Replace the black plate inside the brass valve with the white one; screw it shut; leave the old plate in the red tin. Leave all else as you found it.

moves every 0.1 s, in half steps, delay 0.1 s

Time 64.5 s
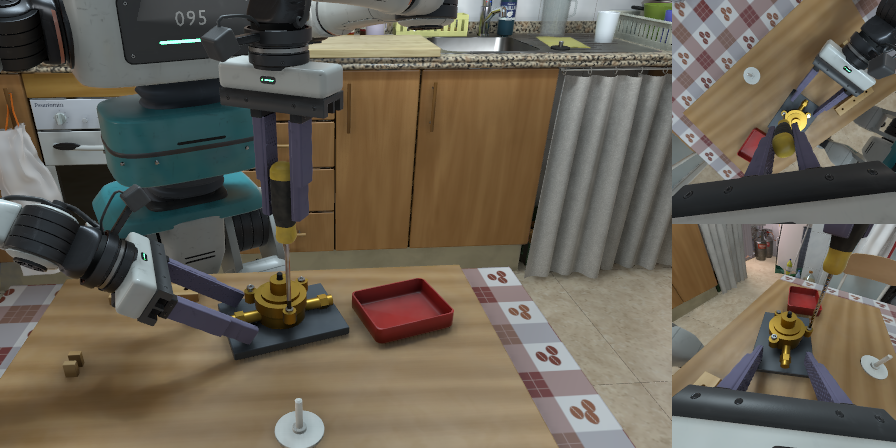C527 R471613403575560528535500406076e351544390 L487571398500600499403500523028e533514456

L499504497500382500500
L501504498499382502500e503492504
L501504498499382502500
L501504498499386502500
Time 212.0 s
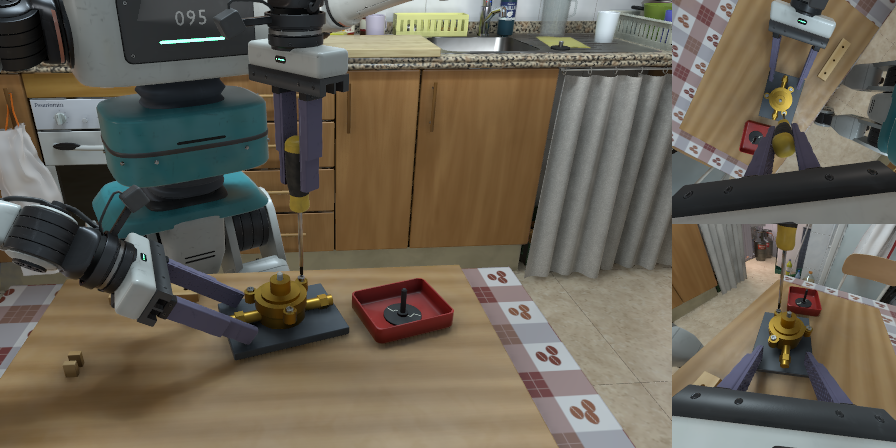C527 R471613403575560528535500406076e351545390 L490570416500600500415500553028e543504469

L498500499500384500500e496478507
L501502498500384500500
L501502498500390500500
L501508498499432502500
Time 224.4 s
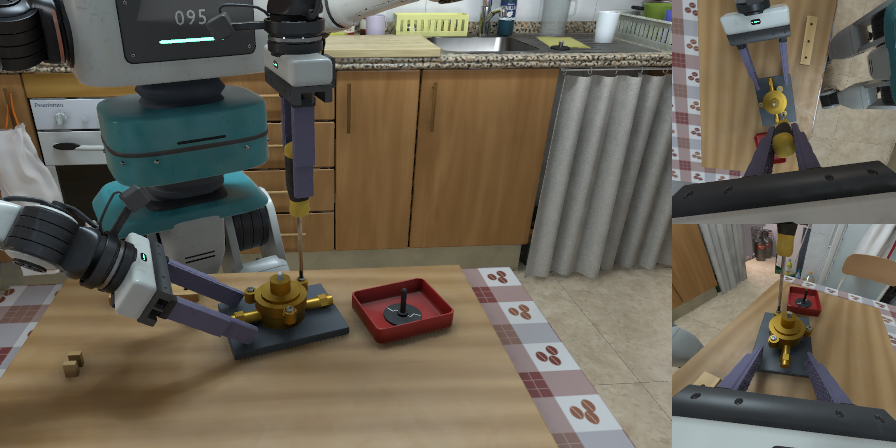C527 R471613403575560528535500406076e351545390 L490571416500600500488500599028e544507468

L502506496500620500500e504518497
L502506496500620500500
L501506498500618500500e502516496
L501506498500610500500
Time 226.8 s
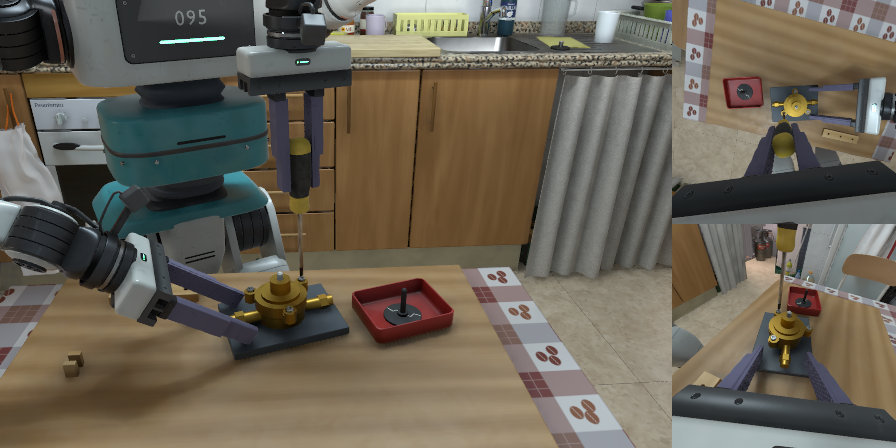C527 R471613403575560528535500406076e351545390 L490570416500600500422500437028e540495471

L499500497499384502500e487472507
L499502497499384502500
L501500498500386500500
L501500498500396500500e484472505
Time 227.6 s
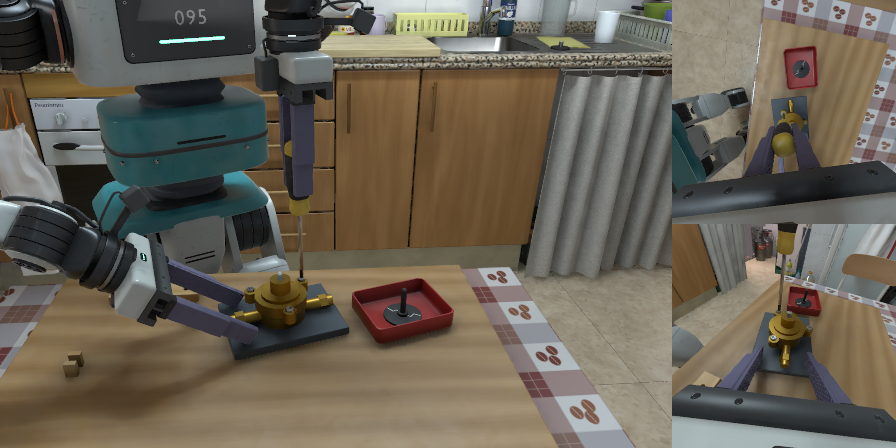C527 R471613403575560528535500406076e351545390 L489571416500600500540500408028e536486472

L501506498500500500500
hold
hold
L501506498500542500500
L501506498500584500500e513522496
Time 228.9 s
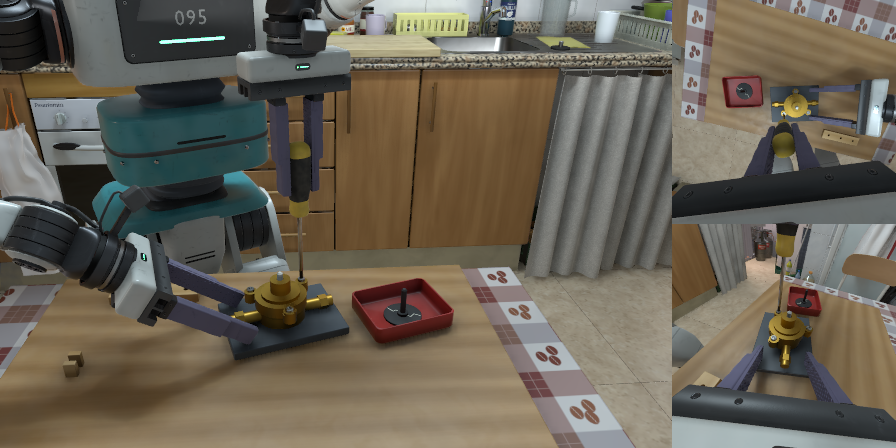C527 R471613403575560528535500406076e351545390 L489571416500600500406500465028e541497470

L502506496500620500500
L502506496500620500500e507524495
L502506496500620500500
L503506499500618500500e506522496
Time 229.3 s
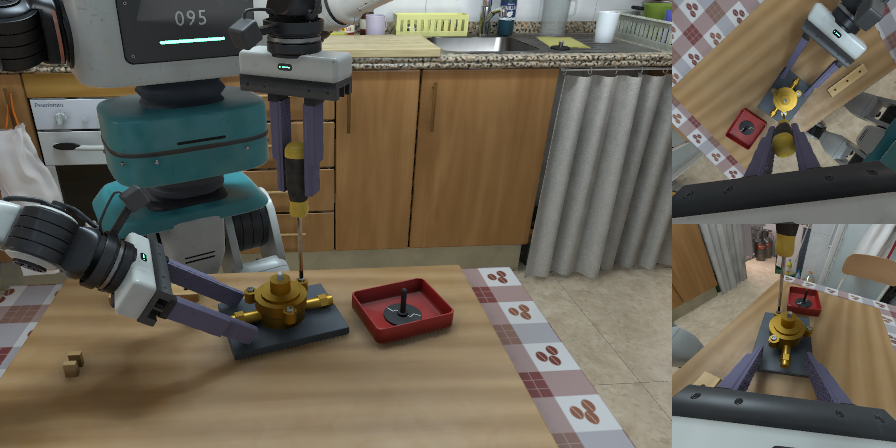C527 R471613403575560528535500406076e351545390 L489571416500600500421500562028e543504469

L503506499500618500500
L502506496500620500500e507520499
L502506496500620500500
L502506496500620500500
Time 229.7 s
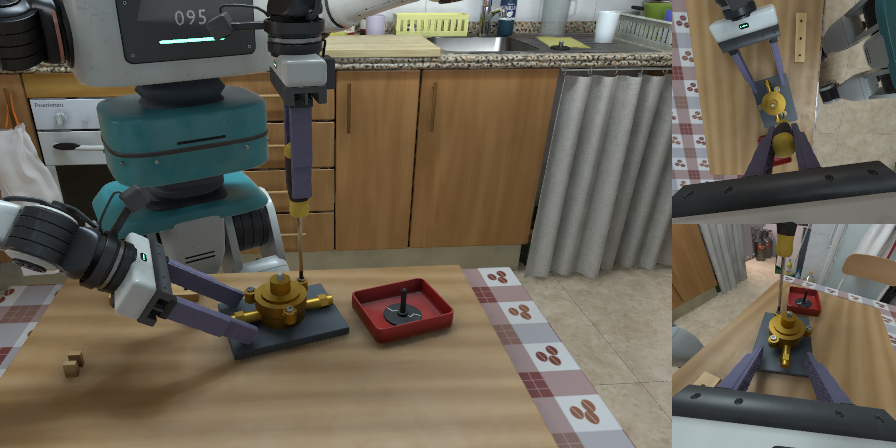C527 R471613403575560528535500406076e351545390 L490572416500600500499500600028e544508468

L501506498500620500500e504518497
L501506498500618500500
L501506498500610500500
L502506496500594500500e501510498
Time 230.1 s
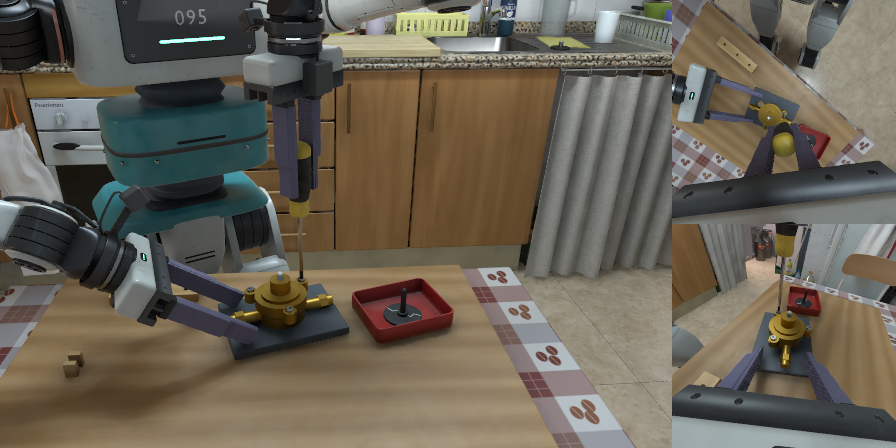C527 R471613403575560528535500406076e351545390 L490572416500600500570500572028e544510467

L501498498500550500500
L501490498500502500500
L501488498500458500500
L501494498500424500500
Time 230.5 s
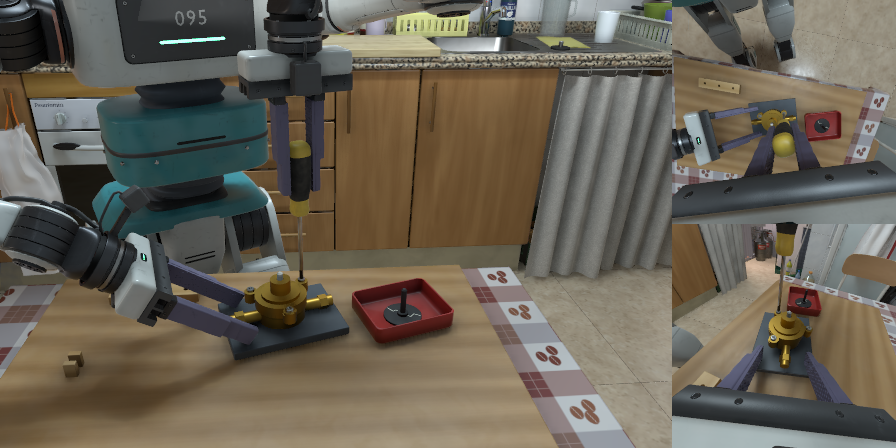C527 R471613403575560528535500406076e351545390 L490570416500600500589500545028e544510467

L501500498500402500500e498484504
L501502498500390500500
L502500501500386500500
L500500500502384501500e499482506
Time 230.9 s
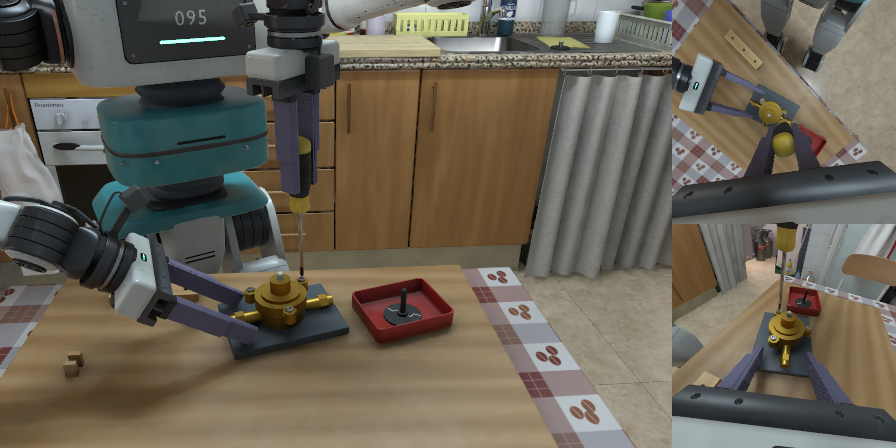C527 R471613403575560528535500406076e351545390 L490570416500600500533500594028e544507468

L501502498502382501500
L501502498500382500500e497480505
L500500500500384500500
L500500500500384500500e496478507
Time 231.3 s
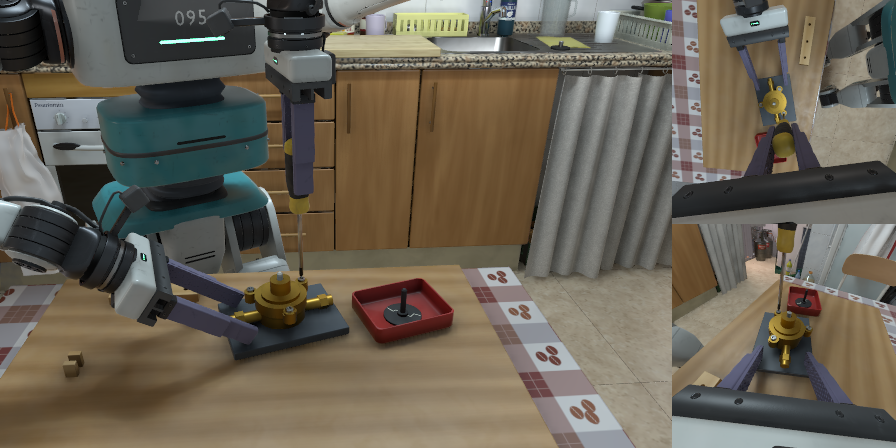C527 R471613403575560528535500406076e351545390 L490570416500600500457500590028e543504468

L498502499500384500500
L499500497500384500500e493478505
L501500498500382500500
L501500498499382502500e491476504
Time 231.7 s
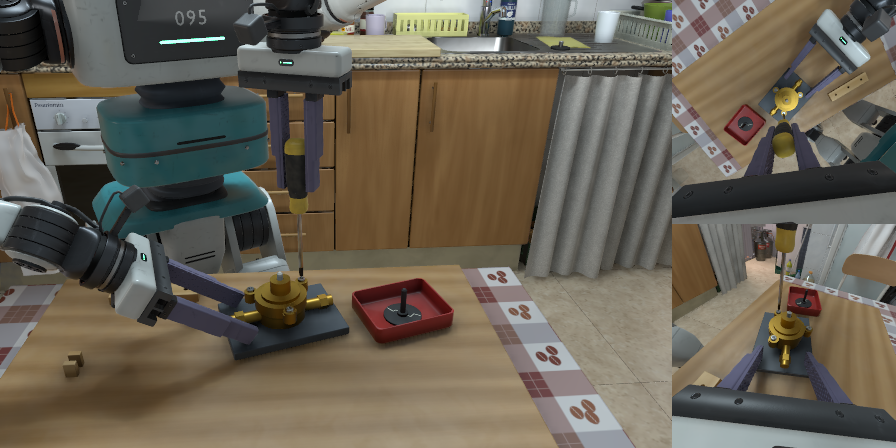C527 R471613403575560528535500406076e351545390 L489570416500600500401500512028e541498470

L499502497499384502500
L499500497500384500500e488474505
L500500500502382501500
L501500498500382500500e487472507
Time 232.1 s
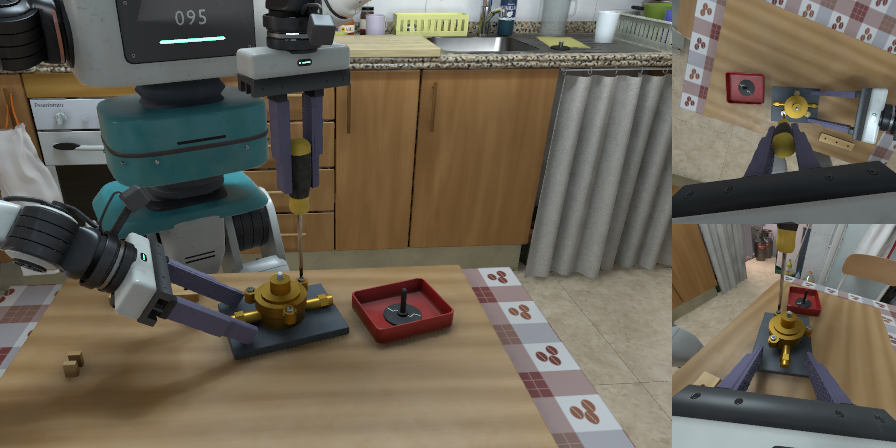C527 R471613403575560528535500406076e351545390 L489570416500600500429500429028e539493471

L500502496499384502500
L499500497499386502500e483470507
L501500498500396500500
L501502498500414500500
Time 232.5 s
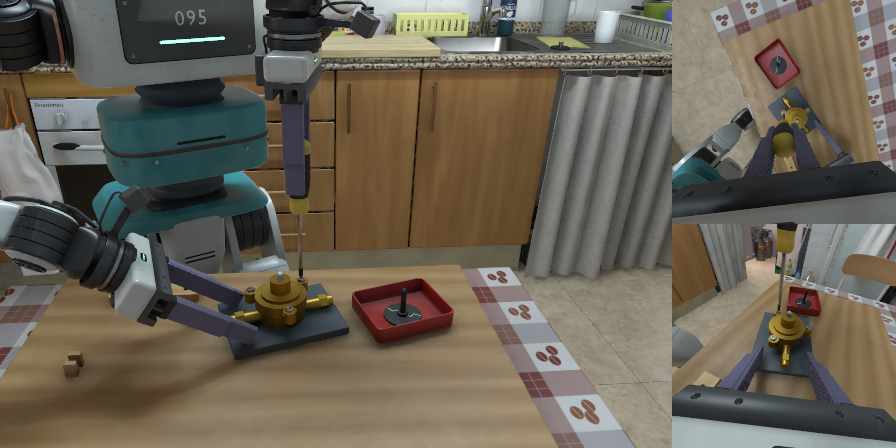C527 R471613403575560528535500406076e351545390 L489570416500600500500500400028e537488472

L501510498500450500500
L503514499500492500500
L501510498500546500500
L501506498500592500500e513522493
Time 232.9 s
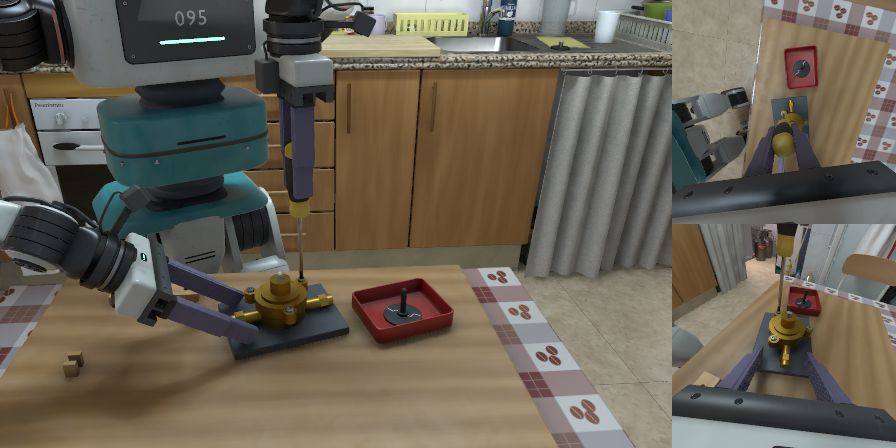C527 R471613403575560528535500406076e351545390 L489572416500600500533500406028e536487472

L501506498500614500500
L501506498500618500500
L501506498500618500500e514530494
L503506499500620500500
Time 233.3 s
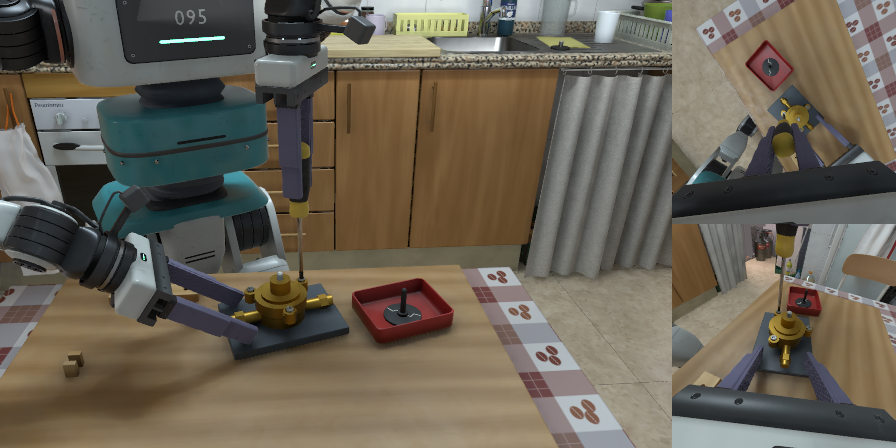C527 R471613403575560528535500406076e351545390 L489572416500600500452500412028e539493471

L503506499500620500500e513528496
L503506499500618500500
L503506499500618500500e510526494
L503506499500620500500
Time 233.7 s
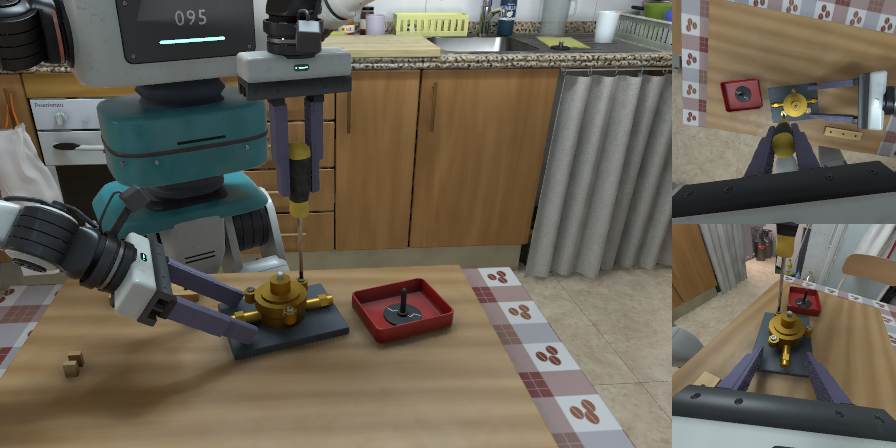C527 R471613403575560528535500406076e351545390 L489572416500600500401500483028e542498470

L501506498500620500500e507524495
L502506496500620500500
L502506496500620500500e508524497
L502506496500622500500
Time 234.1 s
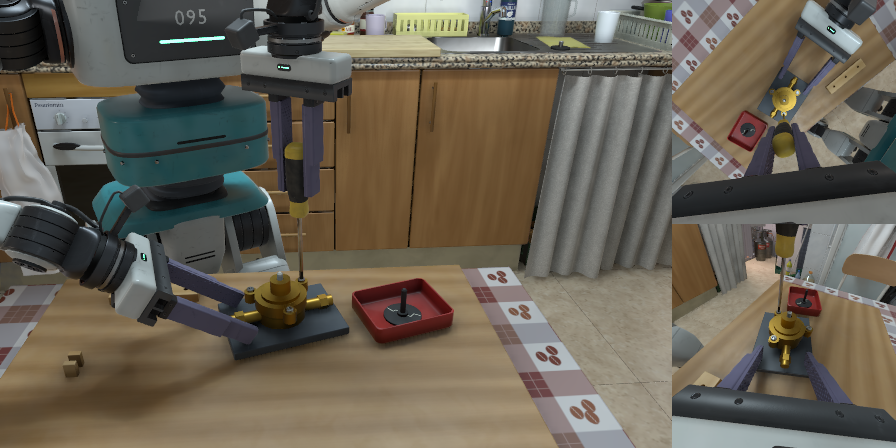C527 R471613403575560528535500406076e351545390 L489572416500600500418500557028e543502469

L501508498500624500500e506522496
L501508498500618500500e505518498
L501508498500592500500e504516497
R501502498500500500500 L501500498500478500500e500498500
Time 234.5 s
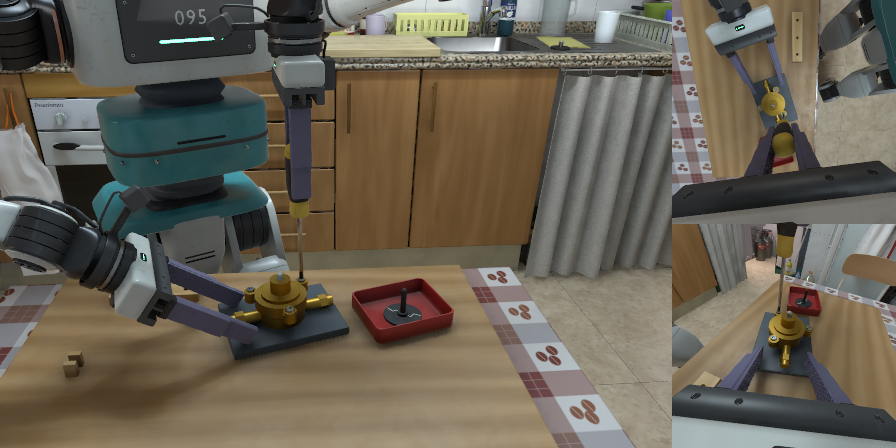C527 R471613403575560528535500406076e351545390 L490572416500600500490500600028e543506468

hold
hold
hold
hold
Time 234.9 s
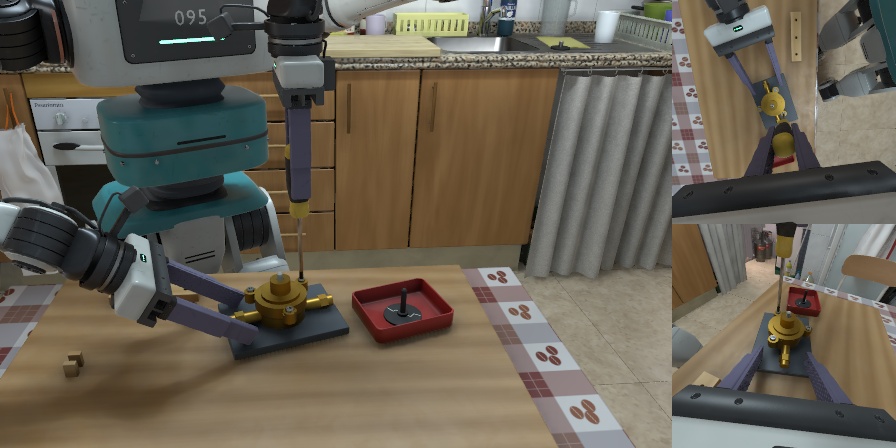C527 R471613403575559528535500406076e351545390 L490572416500600500482500598028e543506468

L501502498500502500500
L501502498498508499500
L500492500
L502482501497506501500
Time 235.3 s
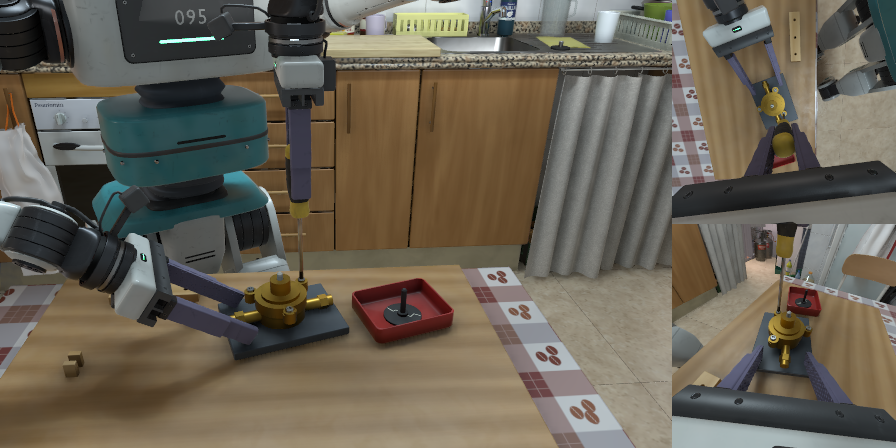C527 R471613403575560528535500406076e351545390 L490572416500600500485500599028e543506468

L509472504495514506500
R500498500 L516466508492526512500
R498484499 L518458509487538518500
R494464495500500500460 L515454505483546521500e540512554
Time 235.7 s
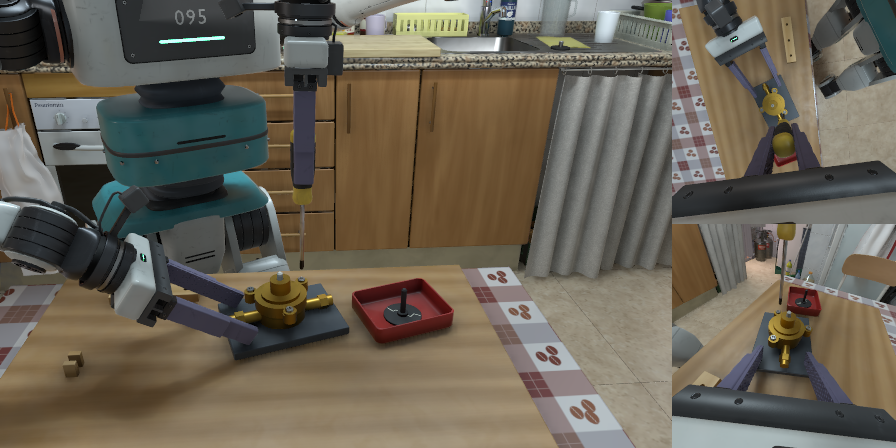C527 R471612403575560528535500406076e350544390 L492565417493600495500505600028e550506476

R476446481500500500460 L499468493479548521500e530518539
R460434469500500500460 L480486477477548520500e518528518
R453428461500500500460 L468500466476546517500
R455426464500498500479 L466506461471546517500
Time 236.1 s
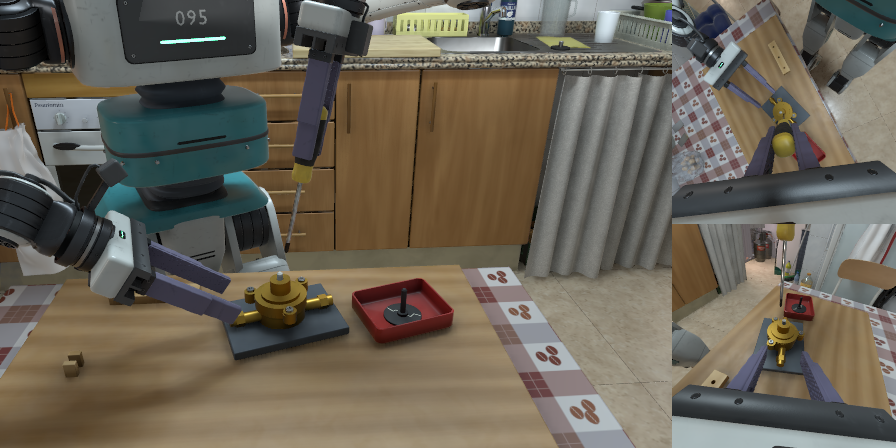C527 R466601399575560527534500406051e344539392 L491559415477596486530521593028e554510481

R472424475499494502500 L466510461468546515500
R496420487498488504500 L470514465466544514500
R518418500500484504500 L478516473464542513500
R532422512499482506500 L487516482463540511500
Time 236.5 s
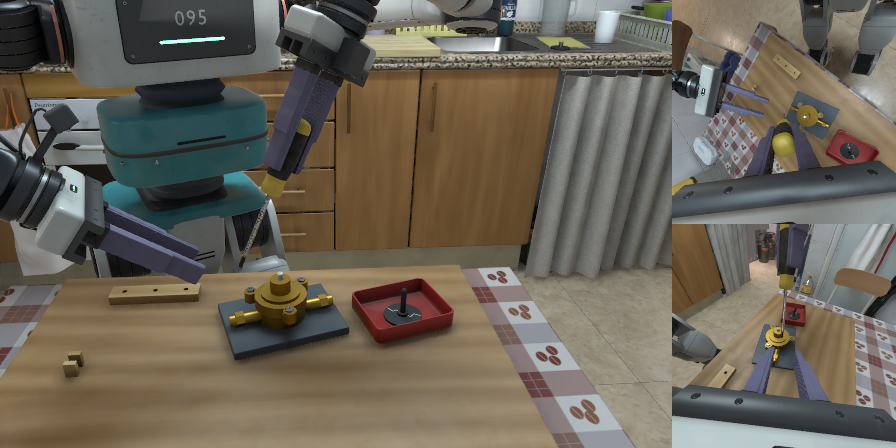C527 R460582393572562531540500408036e341532393 L483562406457586474557548566028e557523482

R542446519497486505500e551476470 L492514489467532508500e515538528
R544476520498490504500e549480473 L496512494474524507500e512528526
R539506520499494502500e536498482 L499506497487514504500
R533524519e529508487
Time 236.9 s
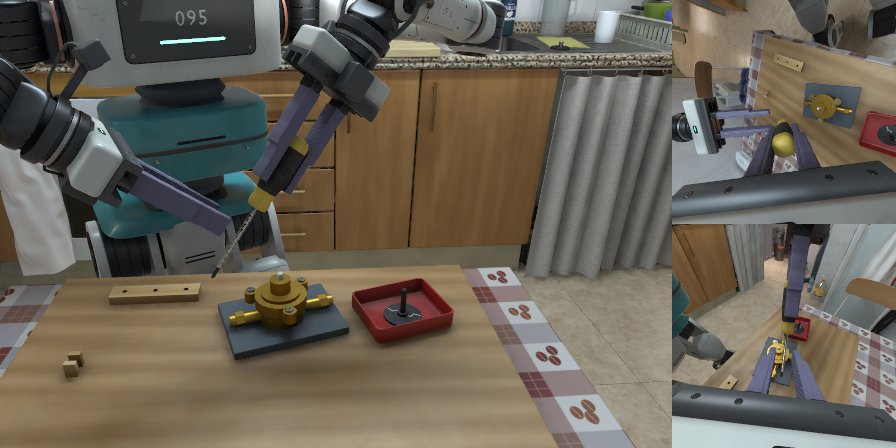C527 R469572397566565538549500413030e352529387 L482565404445577467566564540028e559530487

R524524514 L500500500
R517518511501500498470
R511510505
hold
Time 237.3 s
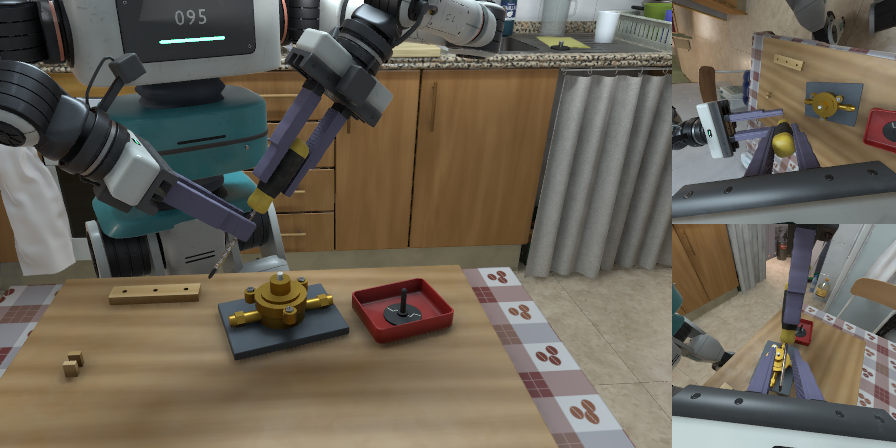C527 R474577400566564538550501413030e355530386 L482565404445577467566564539028e559530487

hold
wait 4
L501500498498500499540
L501500498498500499540
L501500498498498499540
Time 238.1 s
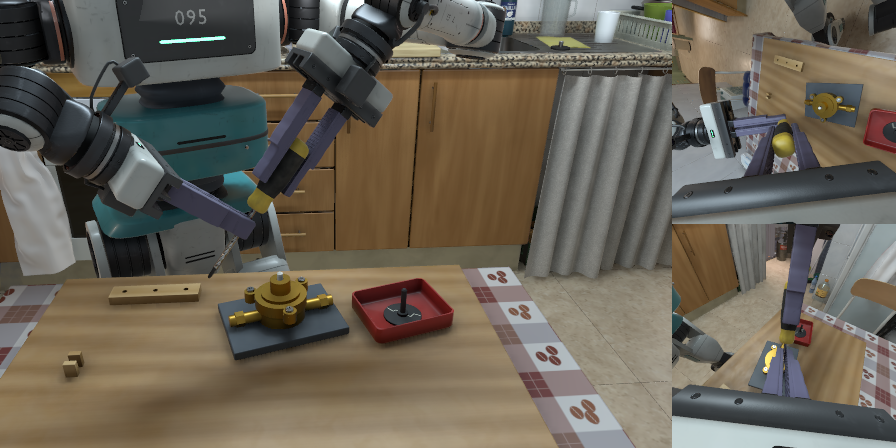C527 R474577400566564538549500413005e355530386 L482565404444577468566564539028e559530487

L501500498498498499540
L499500502500500500533
hold
hold
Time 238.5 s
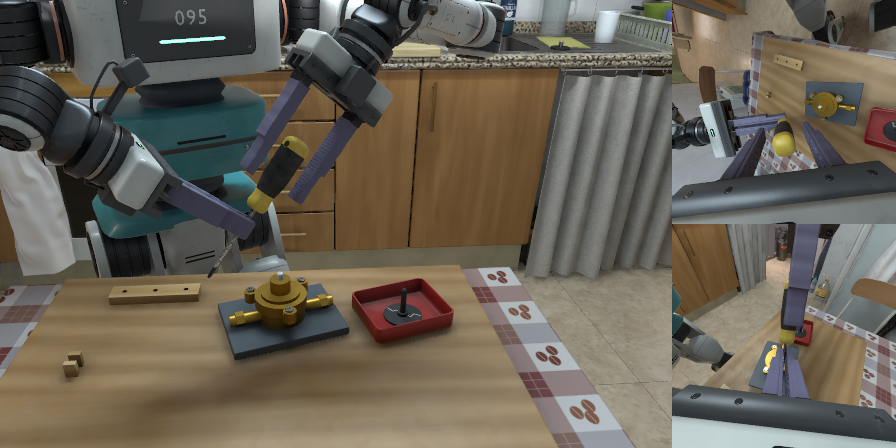C527 R474577400566564538550501413005e355530386 L482564404445577467566564539068e559530487

hold
hold
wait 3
L505494503
L514482507
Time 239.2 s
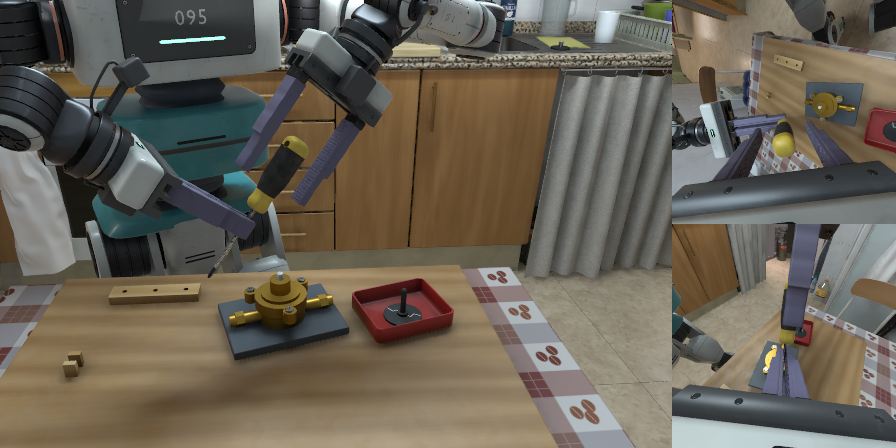C527 R474577400566564538549500413005e355530386 L482564404444577467566564539080e559530487

R491504496 L522468513
R477514488499502502500 L530456520
R457526479497506510500 L534452521
R436536472494510521500 L533456519
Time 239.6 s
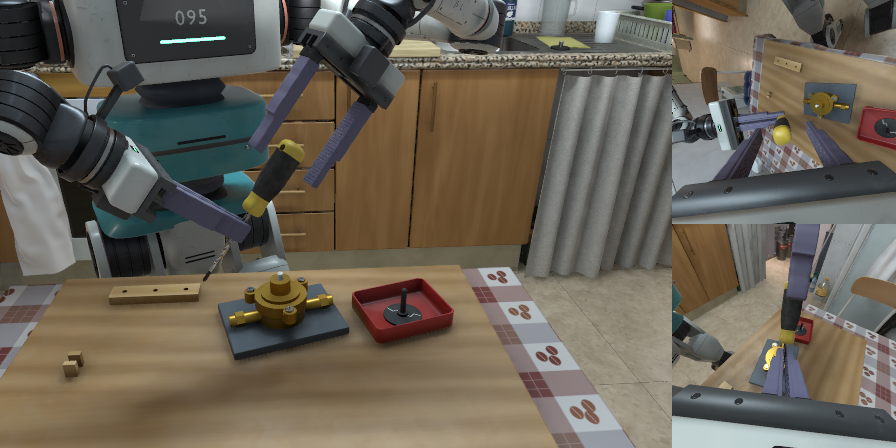C527 R472578399566565537549500413005e353531387 L487558406445576467566564539080e561528491

R423542471490518533500 L526466515
R418544472486522542500 L517476511
R413542472485524548500 L508484506
R411540471486526551500e502466501 L504494502
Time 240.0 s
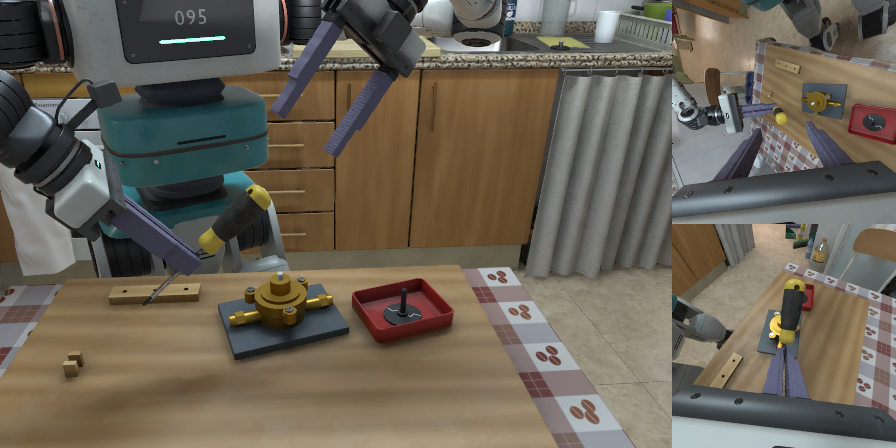C527 R453589392550584522535504406005e346526390 L493549410445576467566564538080e562525495

R411540471486526551500
R413538472485526548500
R426538479487522540500 L500500500
R445540486492514530500
